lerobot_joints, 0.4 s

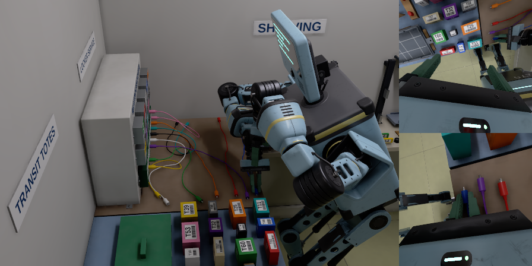R joints 108 31 -102 135 59 -51 21, 310 23 16, 1 58 -81, 100 -1 0, 14. L joints 149 49 -76 117 127 -111 49, 356 214 334, 0 0 -100, -48 -88 0, 110. Torso joints 378. Base. Camera 626 1227 1056, -6 -84 -53, -100 8 -1
{"right_j1.pos": 108.0, "right_j2.pos": 31.1, "right_j3.pos": -101.9, "right_j4.pos": 134.6, "right_j5.pos": 58.6, "right_j6.pos": -50.6, "right_j7.pos": 21.2, "right_grip.pos": 12, "left_j1.pos": 149.2, "left_j2.pos": 49.0, "left_j3.pos": -76.1, "left_j4.pos": 117.3, "left_j5.pos": 126.7, "left_j6.pos": -110.9, "left_j7.pos": 49.3, "left_grip.pos": 100, "t1.pos": 377.6, "forward.pos": 0.0, "left.pos": 0.0, "turn_left.pos": 0.0}

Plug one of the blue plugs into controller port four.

{"right_j1.pos": 110.4, "right_j2.pos": 31.3, "right_j3.pos": -100.4, "right_j4.pos": 136.9, "right_j5.pos": 58.9, "right_j6.pos": -52.6, "right_j7.pos": 26.5, "right_grip.pos": 0, "left_j1.pos": 149.0, "left_j2.pos": 49.1, "left_j3.pos": -76.1, "left_j4.pos": 117.4, "left_j5.pos": 126.6, "left_j6.pos": -110.7, "left_j7.pos": 49.4, "left_grip.pos": 100, "t1.pos": 378.7, "forward.pos": 0.0, "left.pos": 0.0, "turn_left.pos": 0.0}
